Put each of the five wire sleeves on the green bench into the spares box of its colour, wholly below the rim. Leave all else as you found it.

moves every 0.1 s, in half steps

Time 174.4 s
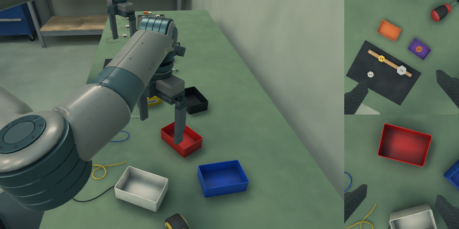C538 R491614380500600500571500430128e457557303 L443610523500600500572500430128e359552536

R496498498500500500492 L496498500
R490488506500506500500
R479470521500514500486e496406514
R462462549500524498500e499366534
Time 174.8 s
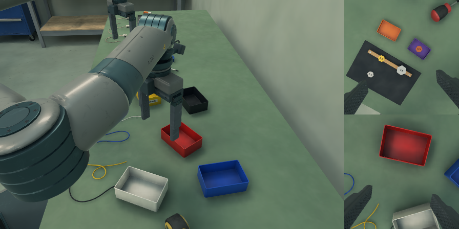C538 R489612382500600500568500427109e457553303 L443610523500600500572500430128e360552536

R444466580500532500500 L496498500
R429478606500534500490
R420490620502536500500
R416496625502536500490
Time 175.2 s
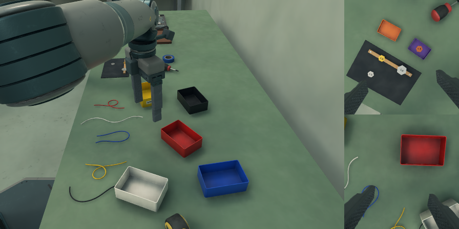C538 R479609398501600499553499415089e458528315 L443610523500600500572500430128e360552536

R412498625504538500500
R412498625504538502490
R412498625504538502500
R414498625502536502489
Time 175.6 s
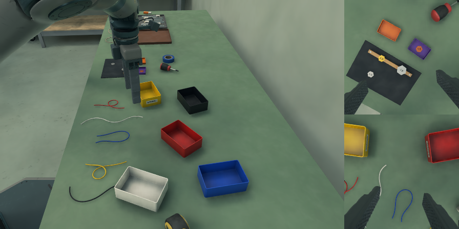C538 R466609418500600499534499406068e460510337 L443610523500600500572500430128e360552536

R414498627502536500500e509450648
R414500627502536500490e520484639
R414500625504538500500e530514629
R416504623504538502488e534532627
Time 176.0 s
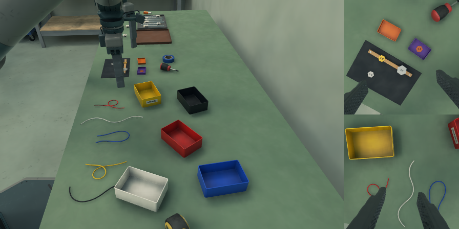C538 R453609439501600499514498401047e462503361 L443610523500600500572500430128e360552536

R416510623504540502500e536544629
R425536610504542502488e530552627
R441572586504544500500e524552619
R462604555502544500491e521554601
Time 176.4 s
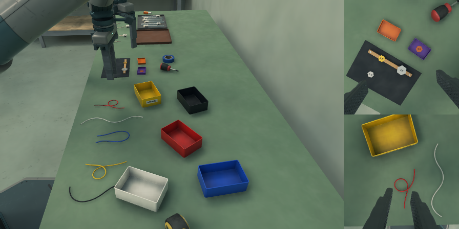C538 R442616455500600499491499400025e466510382 L443610523500600500572500430128e360552536

R479618527502540500500e524562579
R492610510502532500497e526568553
R496590502502524500500e525564535
R498560500502516500500e519550519
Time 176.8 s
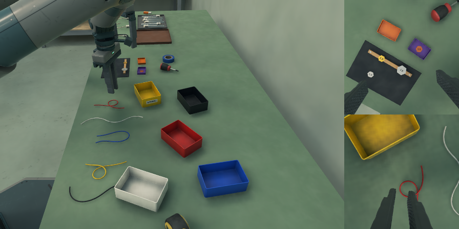C538 R440633458500600499474499404022e470519392 L443610523500600500572500430128e360552536

R498532500
hold
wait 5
R496496500
hold
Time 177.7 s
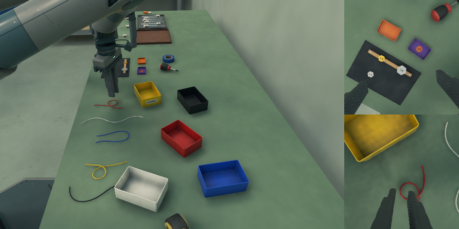C538 R440636458500600500471500404022e471522393 L443610523500600500572500430128e360552536

hold
hold
hold
R498502500
R500506502502502500500
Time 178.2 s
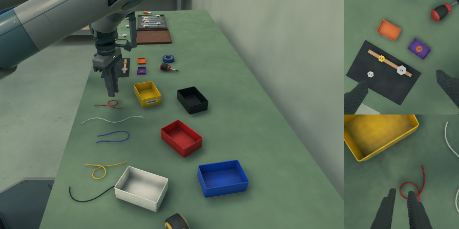C538 R440636458500600500471500404022e471522393 L443610523500600500572500430128e360552536

R500510502
R498512502
R498512500e506516508
R496512500e506518508
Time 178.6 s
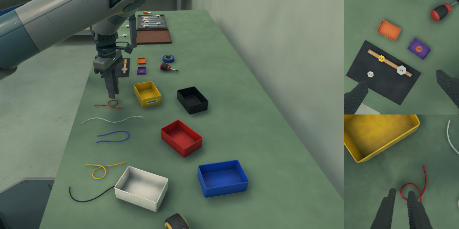C538 R440638458500600500470500404022e472524394 L443610523500600500572500430128e360552536

R498510500e506518506
R498510500e504516508
R498510500e504516508
R498512500e506518506
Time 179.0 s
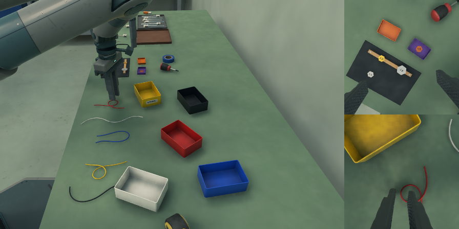C538 R440640458500600500471500404022e472526394 L443610523500600500572500430128e360552536

R498514500e506518506
R498514500e506518506
R498514500e504516508
R498512500e504516508
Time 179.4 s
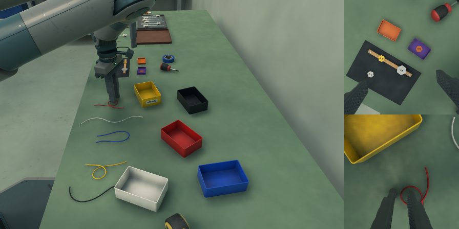C538 R440643458500600500470500404022e473528395 L443610523500600500572500430128e360552536

R496512500e504516508
R496514500e504516508
R496514500e504518508
R498514500e504518508
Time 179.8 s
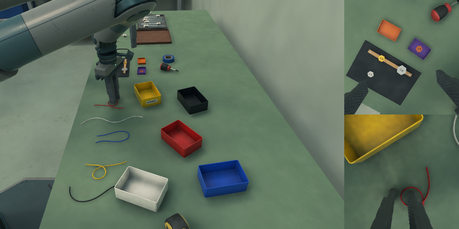C538 R440644458500600500470500404023e474529396 L443610523500600500572500430128e360552536

R498498500e500504504
hold
hold
hold
hold
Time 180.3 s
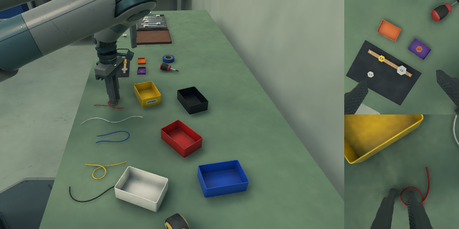C538 R440644458500600500470500404023e473529396 L443610523500600500572500430128e360552536

hold
R498498500500500498478
hold
hold
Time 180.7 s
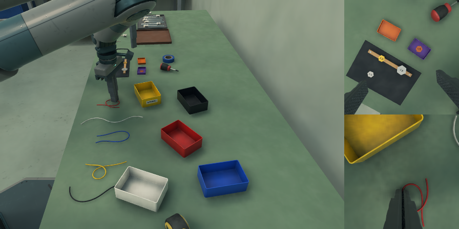C538 R440644458500600500470500404002e473529396 L443610523500600500572500430128e360552536

hold
hold
hold
R514480486500502500500
R535458473500502502500
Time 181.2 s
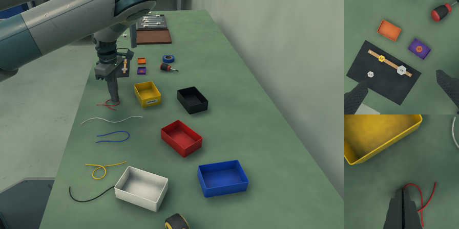C538 R441643457501600500470500405002e473529395 L443610523500600500572500430128e360552536

R559434456
R574420444500502502500e507480386
R584414435e504484376
R586412431498504500500e500488376
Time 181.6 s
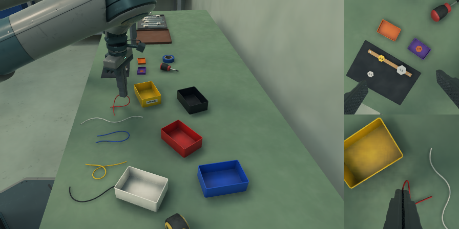C538 R452633450499600501469501405002e474525378 L443610523500600500572500430128e360552536

R586414427e494492380
R586418423498504498500e490498384
R589424419e487506388
R591430413498504498500e485510392
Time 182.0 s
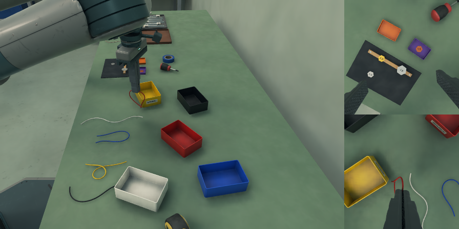C538 R468618436499600501467501405002e473524357 L443610523500600500572500430128e360552536

R595438409e485520399
R597448407498504498500e485526403
R597456403e487536414
R597464403498504498500
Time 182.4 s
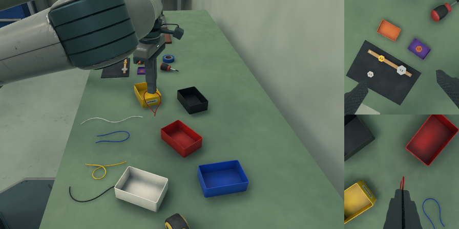C538 R484610421499600501466501406002e470529339 L443610523500600500572500430128e360552536

R591470409
R583476416
R564484434496502498500
R545488453
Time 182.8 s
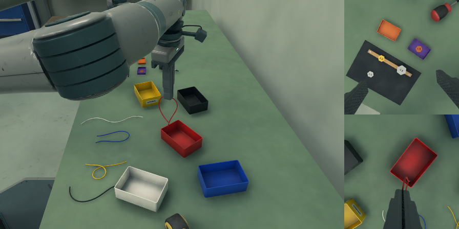C538 R497607408499600501465500406002e468534328 L443610523500600500572500430128e360552536

R527492473498502498500
hold
hold
hold
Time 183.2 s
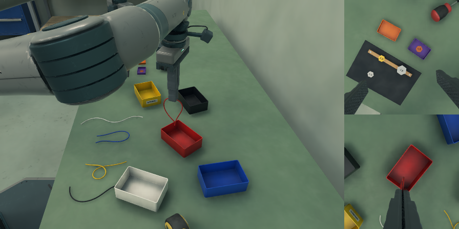C538 R499606406500600500464500407002e467535327 L443610523500600500572500430128e360552536

hold
hold
hold
R496522502500498500500
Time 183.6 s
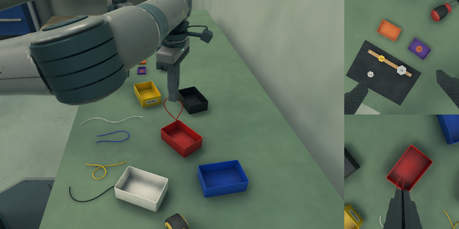C538 R500606406500600500464500407002e467535327 L443610523500600500572500430128e360552536

R498546502500496500500
R502572500498492500500e514528510
R508580494500490500500e512532504
R519582483500486500500e510536500
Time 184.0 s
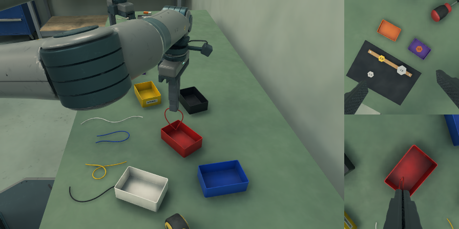C538 R500617406499600499468499405002e469538327 L443610523500600500572500430128e360552536

R529576473502480498500e506534494
R535572463500476498500e504536490
R533572457500474498500
R527574459500476500500
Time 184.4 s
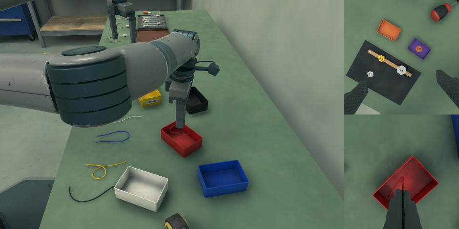C538 R505628401500600500479500402002e469544325 L443610523500600500572500430128e360552536

R521576465500482500500
R515568472500488500500
R511556480500492498500
R504534486
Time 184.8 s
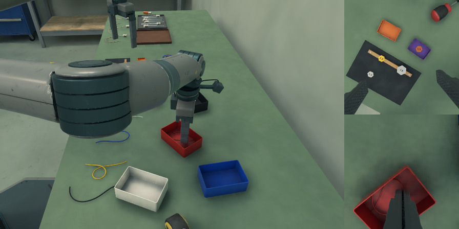C538 R509641396500600500488500401002e470548324 L443610523500600500572500430128e359552536

R500516492
hold
hold
hold
R498496500500500500521
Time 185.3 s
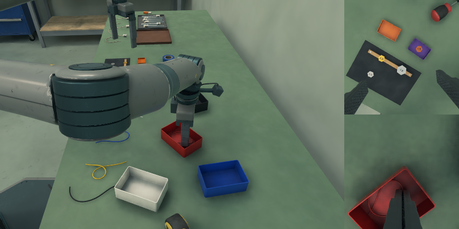C538 R509642395500600500488500401002e470549324 L443610523500600500572500430128e359552536

hold
hold
hold
hold
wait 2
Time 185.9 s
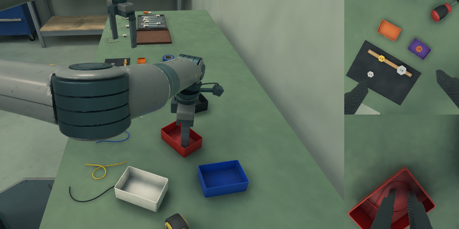C538 R509642395500600500488500401023e470549324 L443610523500600500572500430128e360552536

R496472500
R496446500
R488412496502500502500
R476396485
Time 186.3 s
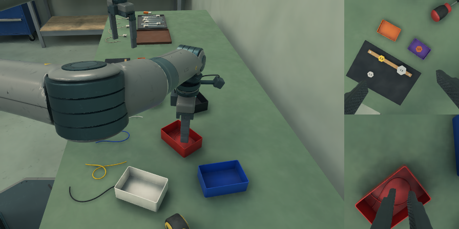C538 R509634395500600500488500401023e469548322 L443610523500600500572500430128e360552536

R449408462502500504500
R422434442502502506500
R400466425
R390484419502502506500
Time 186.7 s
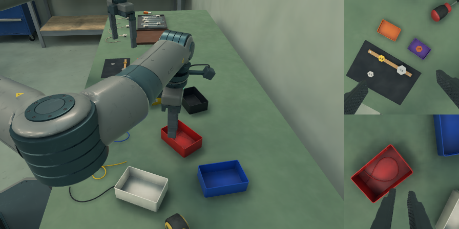C538 R497623386497600502487502401023e462555310 L443610523500600500572500430128e360552536

R385496416502502506500
R385498416500502506500e434648432
R383500416500502508500e430634444
R385500414e424604446
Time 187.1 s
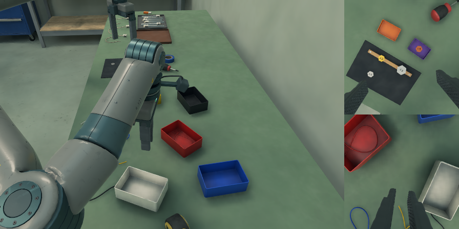C538 R479623373495600504486503401023e451580297 L443610523500600500572500430128e360552536

R383500414500502508500e414576439
R385500412500502508500e408548437
R385498412500502508500e400536435
R385498412e390524431
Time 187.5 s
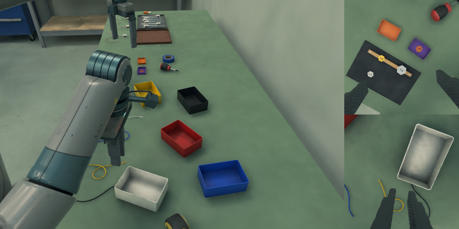C538 R461623359492600505485504401023e436592288 L443610523500600500572500430128e360552536

R383500412500502508500e380514432
R385506414e372506434
R398522425500502508500e374516446
R416540439e383526460
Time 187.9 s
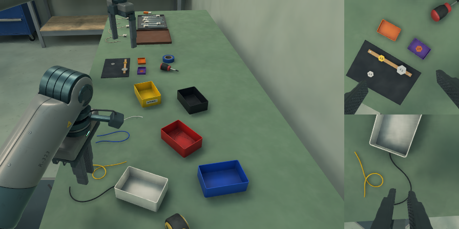C538 R444625346489599506484504401023e416595277 L443610523500600500572500430128e360552536

R443550458500500506500
R467550477500500504500
R484534490
hold
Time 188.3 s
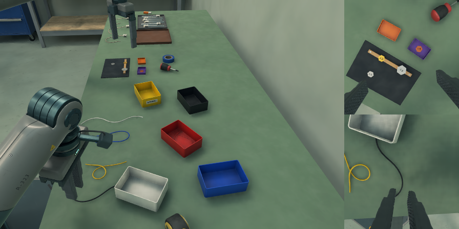C538 R439632342487599506484504401023e403600274 L443610523500600500572500430128e360552536

hold
hold
hold
R496518502500502500500
R496538502
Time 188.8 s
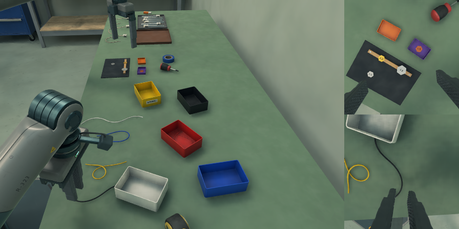C538 R438635342487599506484504401023e402600274 L443610523500600500572500430128e360552536

R496550504
R496550502
R496540502500500500500
R496530502
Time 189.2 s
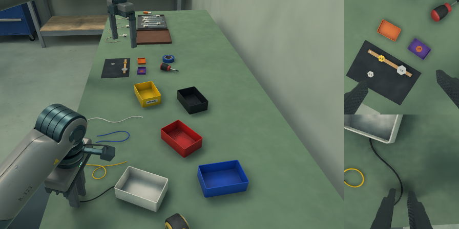C538 R438642343486599506483504401023e399603274 L443610523500600500572500430128e360552536

R496518500
R498508500
hold
R498502500500500500478
